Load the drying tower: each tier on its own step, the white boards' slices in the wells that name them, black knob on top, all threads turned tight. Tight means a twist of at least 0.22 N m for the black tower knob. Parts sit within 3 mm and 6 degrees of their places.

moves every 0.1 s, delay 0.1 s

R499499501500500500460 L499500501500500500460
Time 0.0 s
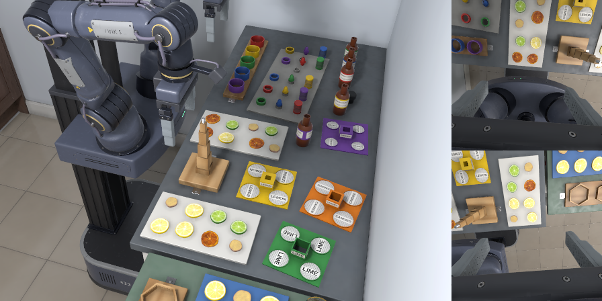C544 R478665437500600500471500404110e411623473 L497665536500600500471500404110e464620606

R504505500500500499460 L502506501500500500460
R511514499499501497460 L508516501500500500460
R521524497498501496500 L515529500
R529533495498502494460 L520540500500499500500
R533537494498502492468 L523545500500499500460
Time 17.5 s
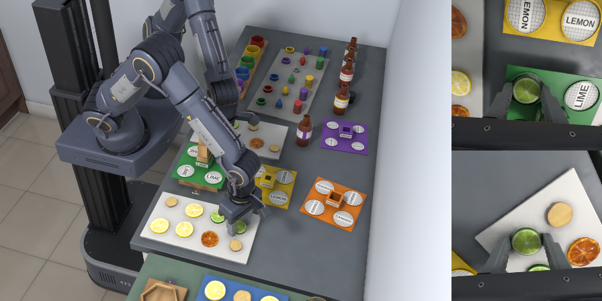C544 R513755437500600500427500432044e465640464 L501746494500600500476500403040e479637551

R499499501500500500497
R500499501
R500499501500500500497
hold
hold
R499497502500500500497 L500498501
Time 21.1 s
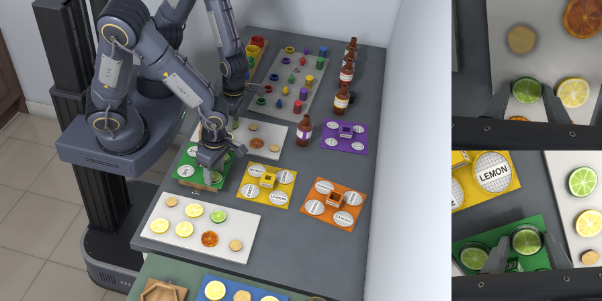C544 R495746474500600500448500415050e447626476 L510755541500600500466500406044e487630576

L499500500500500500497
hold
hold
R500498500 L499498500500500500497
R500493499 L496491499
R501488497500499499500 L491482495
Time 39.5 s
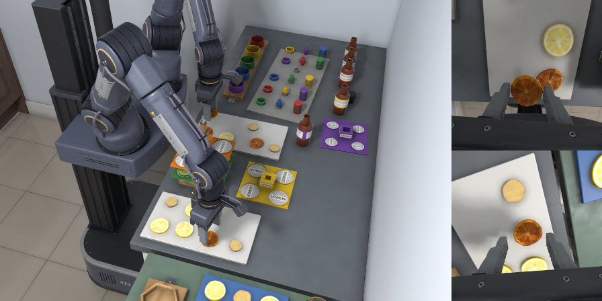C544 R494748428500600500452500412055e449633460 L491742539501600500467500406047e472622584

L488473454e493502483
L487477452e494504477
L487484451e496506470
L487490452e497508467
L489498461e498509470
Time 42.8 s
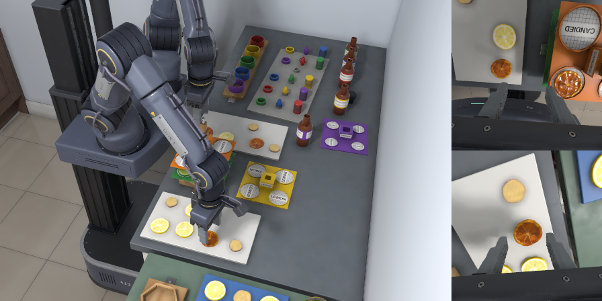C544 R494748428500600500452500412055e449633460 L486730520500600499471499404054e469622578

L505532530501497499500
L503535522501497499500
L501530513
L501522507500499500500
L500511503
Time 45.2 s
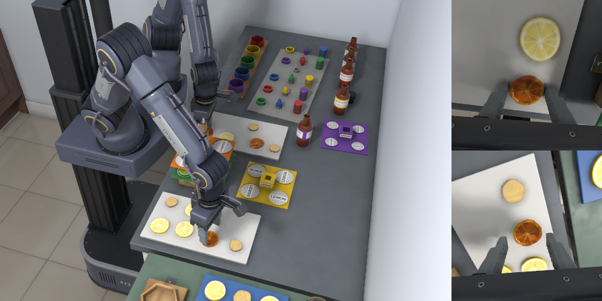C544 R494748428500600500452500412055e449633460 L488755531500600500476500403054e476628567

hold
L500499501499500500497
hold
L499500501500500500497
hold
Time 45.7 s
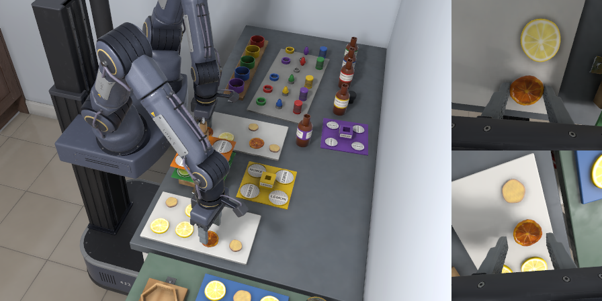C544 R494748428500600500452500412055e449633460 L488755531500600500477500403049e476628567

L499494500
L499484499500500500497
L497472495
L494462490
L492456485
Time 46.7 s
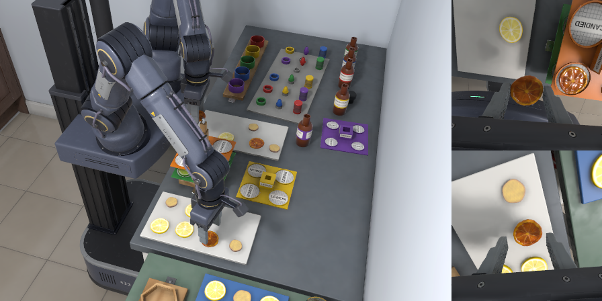C544 R494748428500600500452500412055e449634460 L482726518500600500477500403047e466622579

L483495457
L485504455
L490511454
L496514456
L501513463
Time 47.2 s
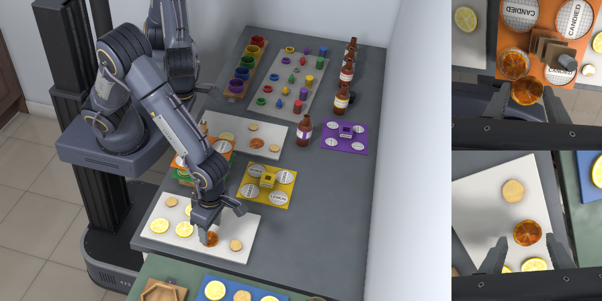C544 R494748427500600500452500412055e449633460 L474725493500600501477501403047e463627561

L504510473
L504506485
L502502495
hold
hold
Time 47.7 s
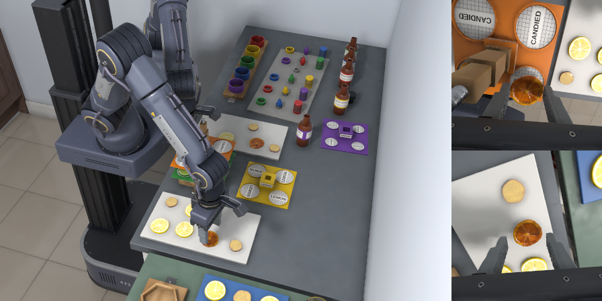C544 R494748428500600500452500412055e449633460 L475729480500600500477500403047e464634549

L500506501499501500500
L500511501
L500512501
L499510501500500499507
L499505502
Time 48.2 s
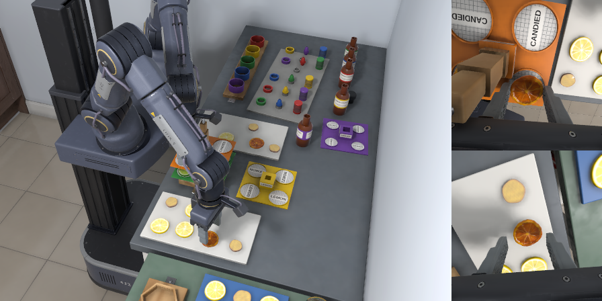C544 R494748428500600500452500412055e449633460 L475733480500600500476500403047e465635548

L499501502
hold
L499498501
L497491502
L494481505
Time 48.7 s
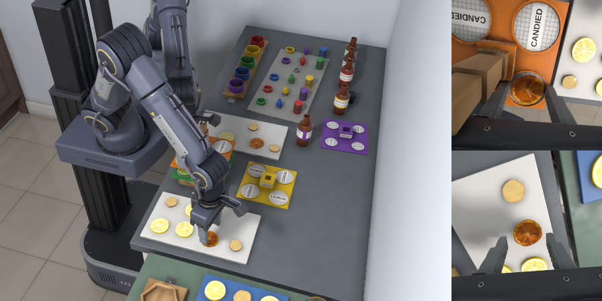C544 R494748428500600500452500412055e449633460 L475734481501600500476500403054e465635547

L491472515500499500500
L491468527500498500500
L499470537500498500500
L510474542500498500500
L523482542500497501500
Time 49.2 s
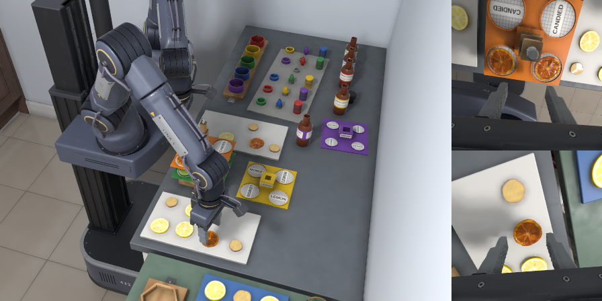C544 R494748428500600500452500412055e449633460 L473720493501600499478499402054e462627561

L531490540500497501500
L536500535501497500500
L540506532
L541512526500498500500
L543518523500497500500
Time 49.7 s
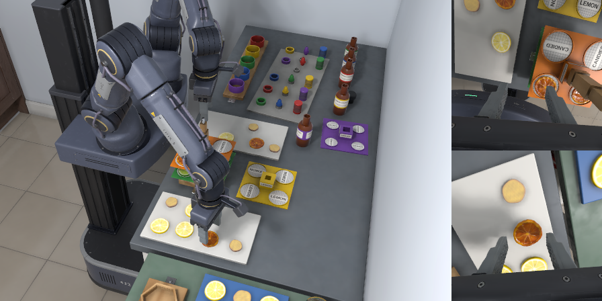C544 R494748428500600500452500412055e449634460 L492718512500600500483500401054e468623577

L543523519500497499500
L541525514500497499500
L540529510500497499500
L538531506500498500500
L536534504500498500500
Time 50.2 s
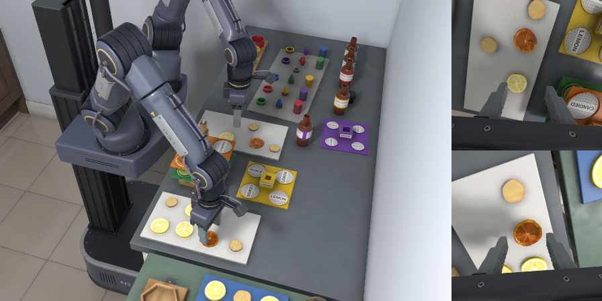C544 R494748428500600500452500412055e449633460 L515732519500600500488500401054e479627574

L534535501500498499500
L525529500500498499500
L515521499
L506511499
L502503500
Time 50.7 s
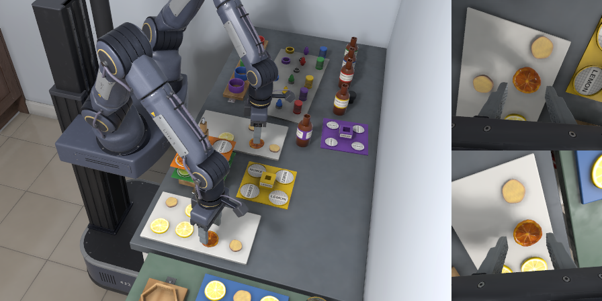C544 R494748428500600500452500412055e449633460 L528748519500600500491500400054e491636565

hold
hold
L498507502
L498516502
L499517502
L499513501499499500500
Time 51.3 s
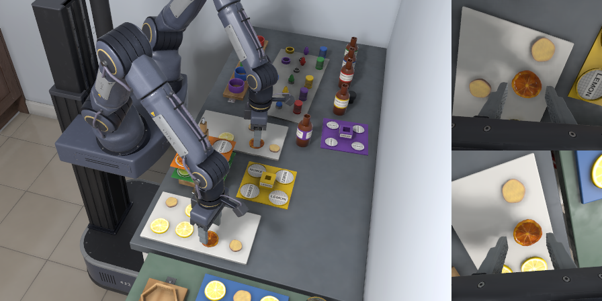C544 R494748428500600500452500412055e449633460 L528751519500600500491500400054e493638563

L499507501
L499502501500500500500
hold
L499499501500500500497
hold
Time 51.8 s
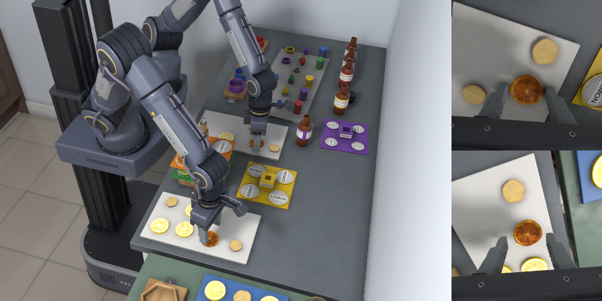C544 R494748428500600500452500412055e449633460 L528755519500600500492500400054e494640562

hold
hold
L500500501500500500497
hold
L499498501500500500497
L498489500
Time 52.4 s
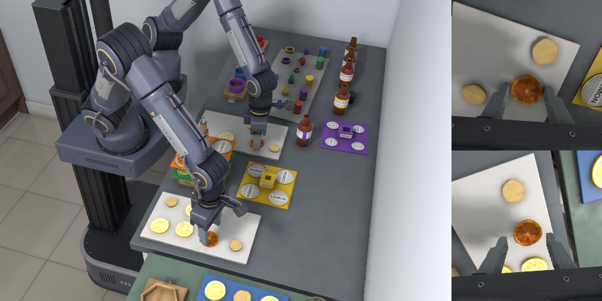C544 R494748428500600500452500412055e449633460 L528755519500600500492500400049e494640562

L497478498
L493465494500500500497
L488458488
L483456482
L479460479
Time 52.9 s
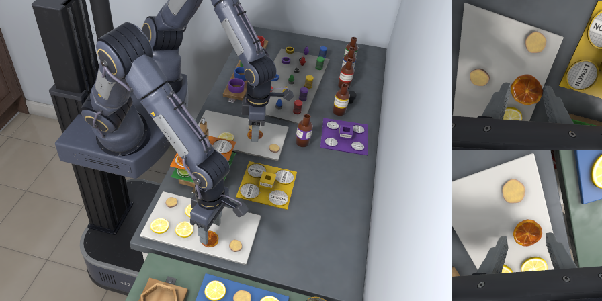C544 R494748428500600500452500412055e449633460 L526742516500600500492500400048e489634565

L473467474
L469477471
L465488470
L463498471
L470505480
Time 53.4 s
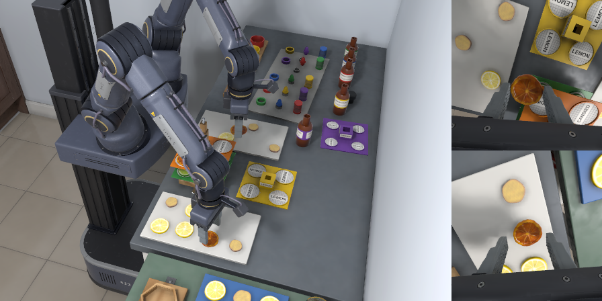C544 R494748428500600500452500412055e449633460 L511727501500600500492500400047e479631563

L479508488
L489505495499500500500
hold
hold
hold
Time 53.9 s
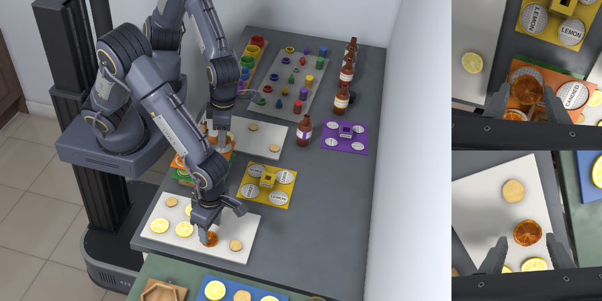C544 R494748428500600500452500412055e449633460 L501729494500600500492500400047e475632558

R499507500
R499515500499500500497 L499500501
R499517501 L500506501
R499513501 L500512502
R499506501500500500497 L499512502
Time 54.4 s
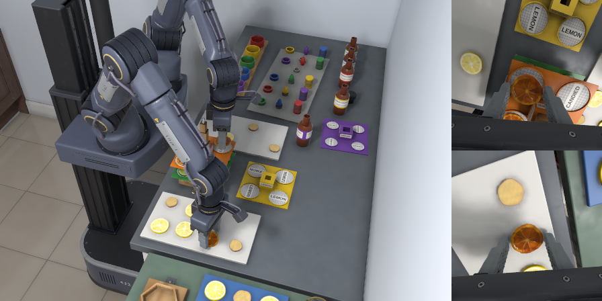C544 R494754427500600499452499412052e452636459 L501731494500600500492500400047e475632558

L499509501500500500507
R499500501500500500497 L499505501
hold
hold
R500500501500500500497 L500499502
L503493502
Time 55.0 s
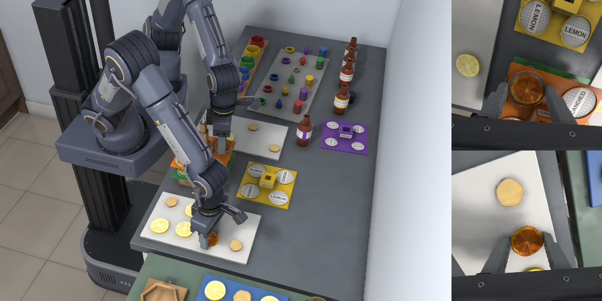C544 R493755427500600500452500412048e453636458 L501735494500600500492500400054e476633556

L508487504500501499500
L521484510500501498500
L535485515499501498500
L544486519499501498500
L547486520500502497500
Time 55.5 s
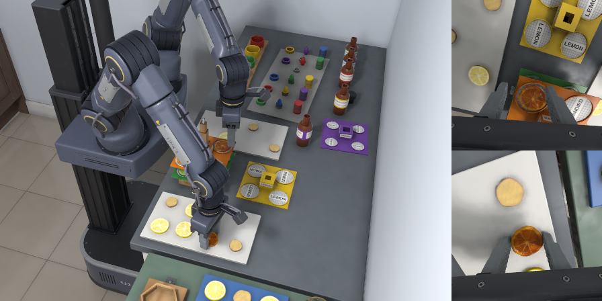C544 R493755427500600500452500412047e453637458 L510729498502600499490500400054e479632560

L549485521500502496500
R499498501 L549487521500502496500
R499488504 L549488521499502496500
R499476510 L549489521499502496500
R499466522 L549491522500502496500
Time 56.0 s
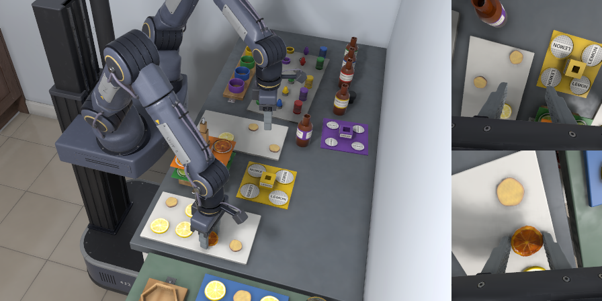C544 R494753428500600500452500412047e452636459 L537722508508600499487500401054e487633566

R499461533 L549494522500502495500
R498463540 L549498521499502495500
R497466545 L550501521499502496500
R498472548500500500500 L549506520499502496500
R500477550 L548511520499502496500
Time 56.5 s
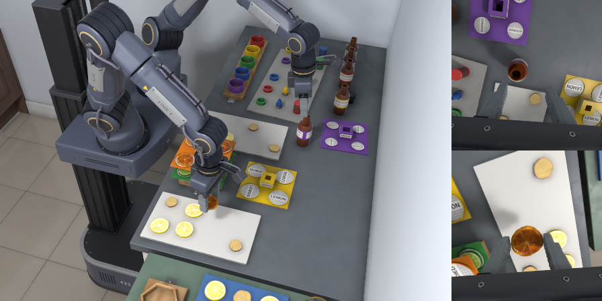C544 R493735445500600499452500412047e437626469 L564720519515599497483500401054e498638570

R502484551 L546516519499502496500
R504490552 L546522518499502496500
R504498541 L542528517499502496500
R503505527 L536531515500502496500
R501505514 L527529510500501497500
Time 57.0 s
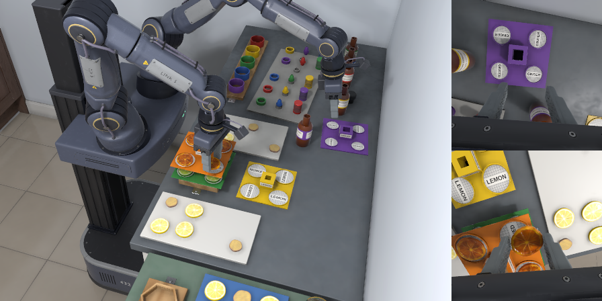C544 R495727471500600499452499412047e431623474 L590730529521598495479499402054e512651571

R500501505 L517523506
L507512502
hold
hold
hold
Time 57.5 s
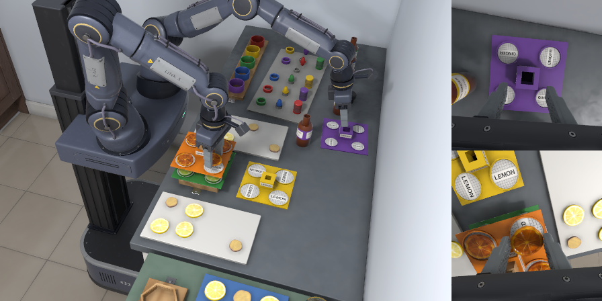C544 R495729474500600500452500412047e432623474 L598740532523597495478500402054e518660570

L499499501
hold
L500504501
L501513500500501499500
R499503501 L502521499
R500509501 L503525499
R500513500 L504523499499500500497
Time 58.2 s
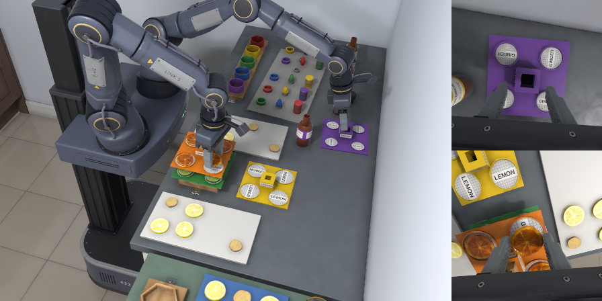C544 R495729474500600500452500412047e433623474 L599746531524597495477500403054e520662569

R499512500 L503517499
R499507501 L501510500
hold
R499500501 L499500501500500500497
R499500501500500500507
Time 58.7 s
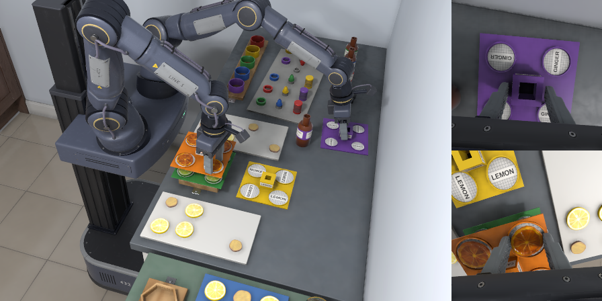C544 R496734474500600500452500412047e437624474 L601754531524597494477499403051e522668568

L499499501500500500497
R499499500
L500499501500500500497
hold
L499499500500500499497
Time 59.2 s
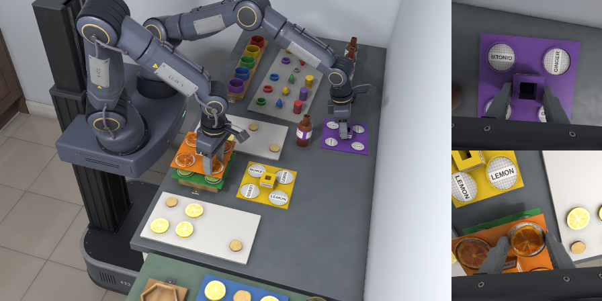C544 R495734474500600500452500412054e437624474 L601754531524597494477499403043e522668568

hold
L499499500500500500497
L499499501
hold
R499498500 L499497501
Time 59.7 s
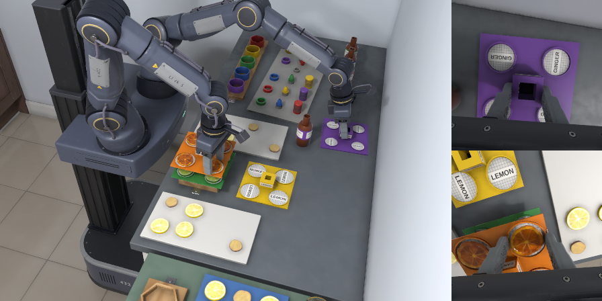C544 R495734474500600500452500412054e437624474 L601754531524597494477500403040e522668568

R498490498500498500500 L499487499
R497481495500494500500 L499474497
R493477488500489499500 L497459493
R489477481500484499500 L494450490
R485482478500482500500 L489446487500501500500
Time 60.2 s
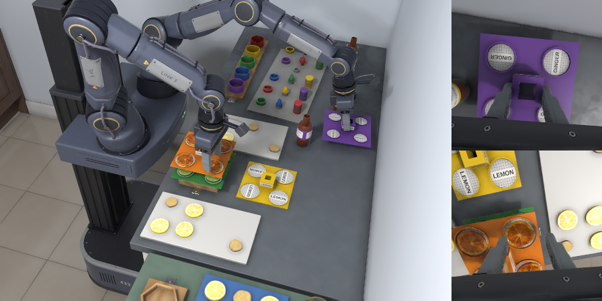C544 R494727470501600500463500407054e430623473 L600741529524597494477500403040e520664568

R482489479500481501500 L483447485
R480497481500481501500 L478450484
R479503483500482500497 L473455484500501500500
R478507485500481500500 L467458484
R478510487500481500500 L462461483
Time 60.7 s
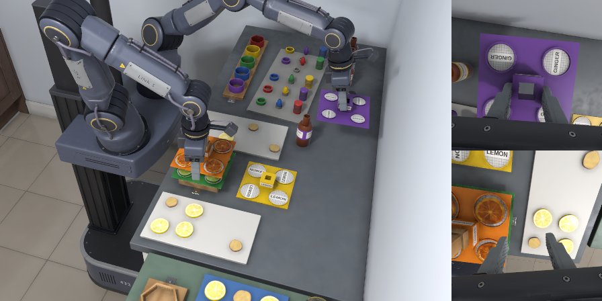C544 R484724459500600500497500400054e419623472 L589715520524597494476500403040e511652567

R479512489499481500500 L459466483500501500500
R480514489499481500500 L456470484
R479516490500481500497 L453473484
R478518491500482500500 L451477484
R478519491500482500497 L450481484500501500500
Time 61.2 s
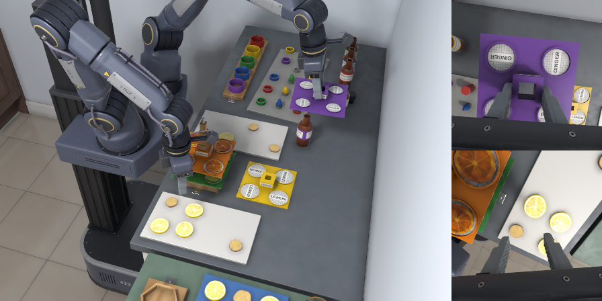C544 R472732453500600500532500405048e415623472 L566698511524597494475500403040e496637568

R478520490500482500500 L449485485
R482519492500485500497 L448488486500501501500
R486515495500489500500 L446490485500501501500
R493508498 L446493486
L446496486500501500500e473490501
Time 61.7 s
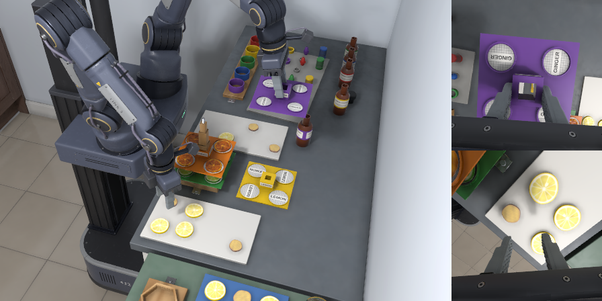C544 R463742448500600501556501417042e417624471 L538692502524597493473500404040e481628570

L445498486
L445500486
L446501487500501501500
L448503487
L446506486500501500500
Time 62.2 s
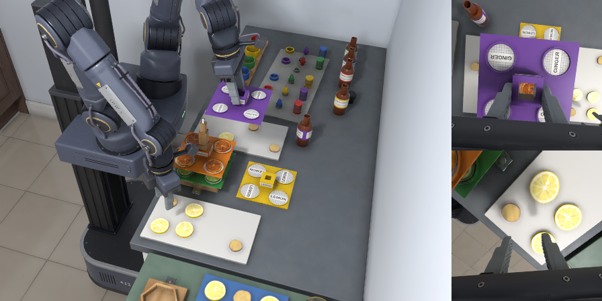C544 R463742448500600501556501417042e418624471 L509692494524597493472500404040e468624571

R499499501 L448507486
L459508489
L472508492
L487504497
L495501500
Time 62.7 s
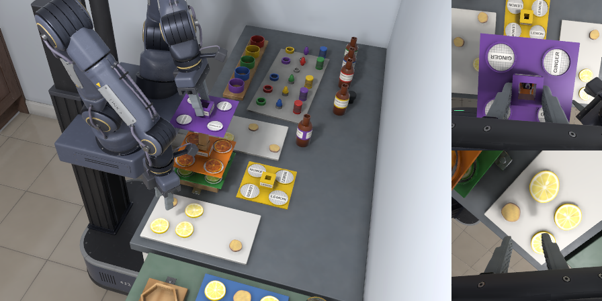C544 R463742448500600501556500417042e418624471 L488696488524597493471500404040e459624568

hold
L500499501
L500500501500501500490
L500508501500501500490
L500517501499500500490
L500523501
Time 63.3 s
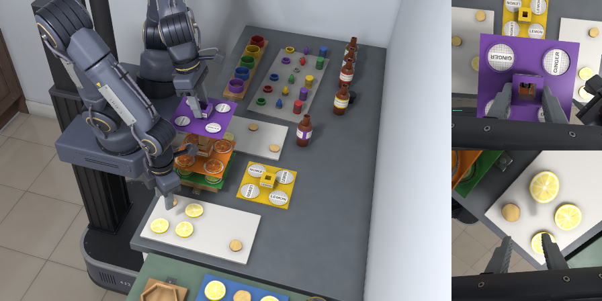C544 R463742448500600501556500417042e418624471 L487698488524597493470500404040e459624567

L500523501
L499518501
L499513502
L499510502
L499509502
